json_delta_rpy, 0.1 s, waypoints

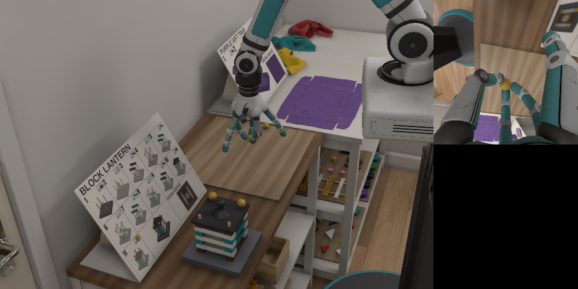R 479 -1 197, 0 -1 -100, 57 -82 1, 19, tips 0 -18 146, 93 -30 143, 10 13 147, -10 14 146, -95 -31 142. Base. Camera 230 1394 1074, 21 -82 -54, -98 -22 -5

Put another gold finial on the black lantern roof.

{"arm": {"position": {"x": 31.5, "y": 124.0, "z": 5.8}, "rotation": {"roll": 0.6, "pitch": 0.2, "yaw": 0.5}, "grip": 0.03, "thumb": {"thumb_x": 0.0, "thumb_y": 4.2, "thumb_z": -2.1}, "index": {"index_x": 1.0, "index_y": -0.4, "index_z": -0.5}, "middle": {"middle_x": -1.9, "middle_y": -3.8, "middle_z": -2.7}, "ring": {"ring_x": 1.9, "ring_y": -2.1, "ring_z": -1.7}, "little": {"little_x": -0.7, "little_y": -0.2, "little_z": -0.5}}, "base": {"forward": -0.4, "left": 0.3, "turn_left": 0.0}}
